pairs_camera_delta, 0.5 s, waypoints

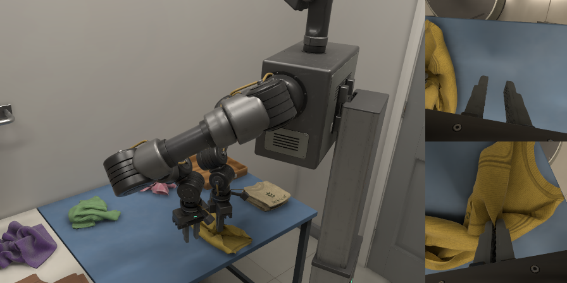R 25 311 1504, -3 91 42, 32 41 -86, 3. L -70 313 1367, -3 85 53, -87 24 -43, 24. Base. Camera 1755, 4 -91 -41

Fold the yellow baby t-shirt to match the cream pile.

R: position x=-2 y=+12 z=-7 rotation rx=-0.1 ry=-3.0 rz=-0.9 grip=-1 | L: position x=+0 y=+0 z=+0 | base forward=+0 left=+0 turn_left=+0.0
